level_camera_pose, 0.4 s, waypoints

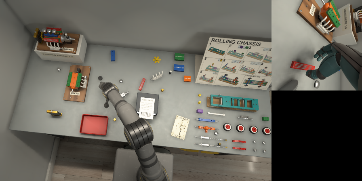R -152 1111 372, 29 95 13, -79 16 59, 39, tips 13 13 104, 17 66 105, 4 65 105. Base. Camera 1153, 0 95 31, 100 0 0
R462778343529595513421516559039t500500500i500500500m500500500 B500500500

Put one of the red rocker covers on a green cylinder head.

R465777343503600502401502515040m500499500
